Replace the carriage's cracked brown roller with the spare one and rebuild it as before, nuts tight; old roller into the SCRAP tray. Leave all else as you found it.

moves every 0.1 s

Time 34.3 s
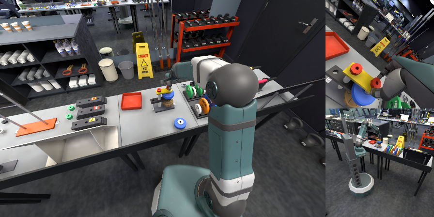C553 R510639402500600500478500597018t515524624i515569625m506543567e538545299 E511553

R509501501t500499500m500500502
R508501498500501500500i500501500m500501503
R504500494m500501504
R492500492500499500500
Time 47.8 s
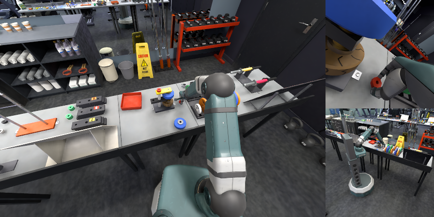C553 R538686410500600500496500600017t515525625i515569625m507545563e545568322 E511553

Rt500495500i500505500
Rt500492500i500508500m500499505
Ri500505500m500499506
Rm500500506
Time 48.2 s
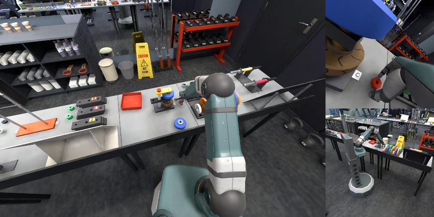C553 R538686410500600500496500600027t515518625i515576625m507544568e545568322 E511553

Rm499500506
Rm499500505
hold
Rm500500502
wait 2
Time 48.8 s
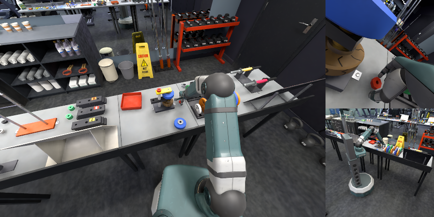C553 R538686410500600500496500600028t515517624i515576625m506544574e545568322 E511553

R499492500
R497482499
R493473498500500501500
R489468496500501502500
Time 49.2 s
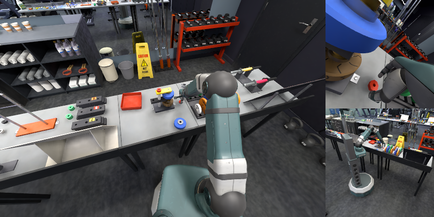C553 R536680410499600500496500600028t515517624i515576625m506544574e545564319 E511553

R485462495499501503500
R482457495499501503500
R480454494500501503500
R479454494500501503500
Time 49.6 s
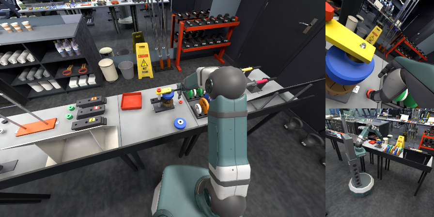C553 R529662407495600500497500600028t515517624i515576625m506544574e543554310 E511553

R479453494499501503500
R479454494499501504500
R474457493500501505500
R469463491500502506500
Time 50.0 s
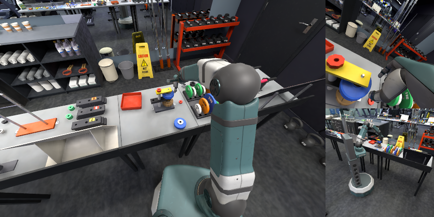C553 R519643405489599500499500600028t515517624i515576625m506544574e541546300 E511553

R461476488500502507500
R456489487500501507500
R459497488500501507500
R467500491500501506500
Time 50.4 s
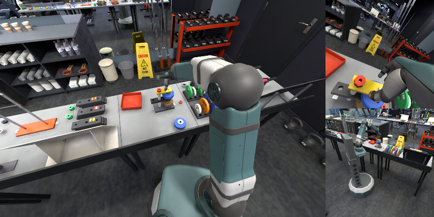C553 R503636400479598500501500600028t515517624i515576625m506544574e537543295 E511553

R476505493500501505500
R482510494
R489512497500500502500
R495511498
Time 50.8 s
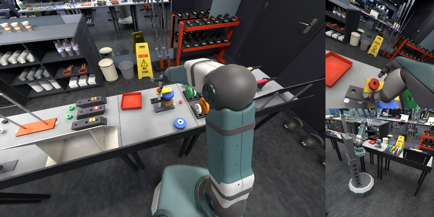C553 R495639397475597501502500600028t515517624i515576625m506544574e534544296 E511553

R499507499
hold
hold
Rt500506500i500495500
